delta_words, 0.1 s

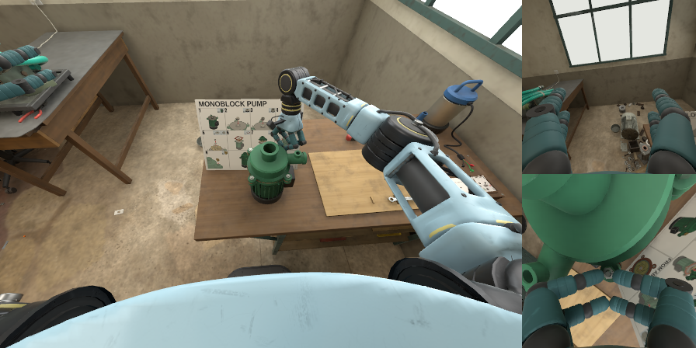R 95 484 416, 1 95 -30, -61 24 76, 9, tips 19 -13 110, 19 12 108, -19 8 107, -19 -8 107. L -456 147 320, -12 7 99, 98 14 11, 112, tips 19 66 131, 19 -66 131, -19 -66 131, -19 66 131. Base. Camera 674, 0 84 54, 100 0 0

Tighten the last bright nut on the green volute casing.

R left 9 down 3 away 6 tipnear 1 ccw 31 tipleft 10 open 1t500500500i500501500m500503501r500497501 L right 0i500500500m500500500 B500500500
